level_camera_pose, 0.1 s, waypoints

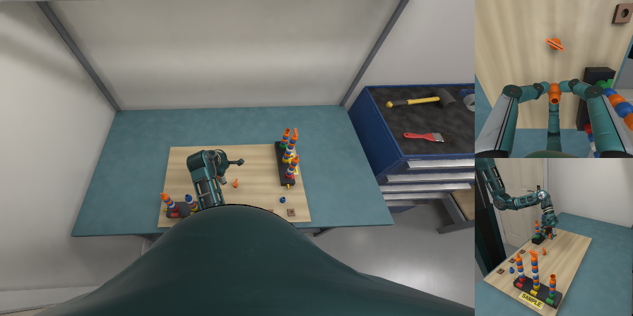R -79 760 364, 0 100 1, -48 1 -88, 18, tips 0 -16 150, 16 9 151, -15 9 151. Base. Camera 867, 0 86 51, 100 0 0
R480690341500600501452501412018t500500500i500500500m500500500 B500500500

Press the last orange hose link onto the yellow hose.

R473673330500600500468500405020t500528483i465480473m535480473
